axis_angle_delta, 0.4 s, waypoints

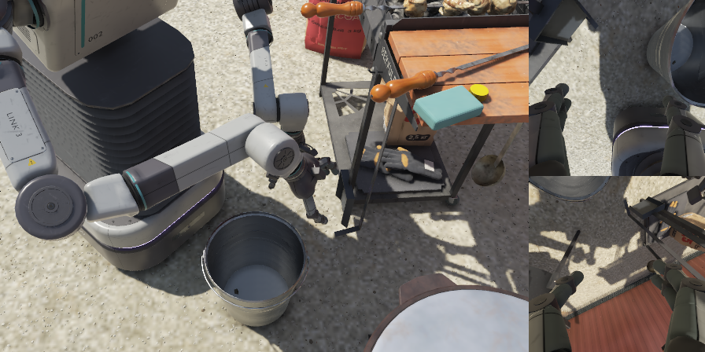R 661 96 548, 27 48 -83, -48 82 31, 97, tips 0 -57 145, 12 58 147, -12 58 147. L 448 240 339, 0 0 -100, 0 -100 0, 126, tips 0 75 145, 12 -74 147, -12 -74 147. Camera 965 -459 1378, -41 47 -78, 75 66 0

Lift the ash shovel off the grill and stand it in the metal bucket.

right position: -1.9 5.0 1.2; rotation: 0.61 -0.55 0.57 18.0; gripper: 8.3; thumb: 0.0 0.2 0.0; index: 0.0 -0.8 0.0; middle: 0.0 -0.8 0.0
left position: -6.9 1.4 -3.0; rotation: 0.48 0.56 -0.68 0.1
